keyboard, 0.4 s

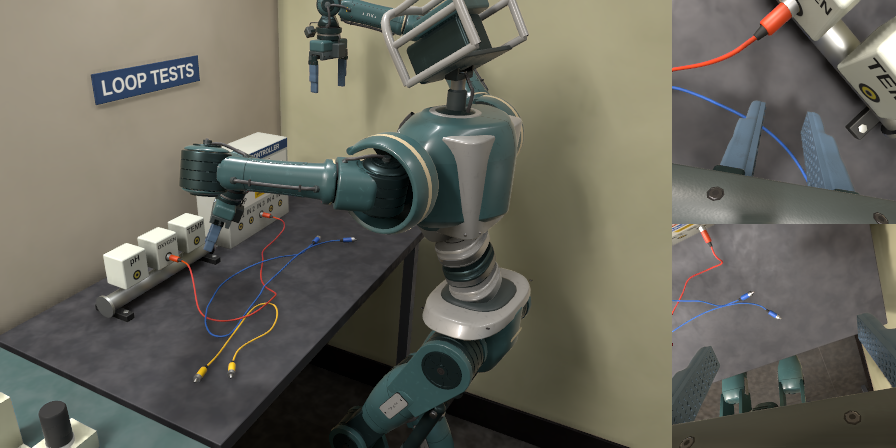R -16 302 1580, 0 100 0, 60 0 80, 110. L -293 611 1219, -40 92 -5, -12 0 99, 30. Base. Camera 1524, 1 42 91, 100 -2 0

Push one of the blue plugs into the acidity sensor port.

L> d28 f5 w19 q16
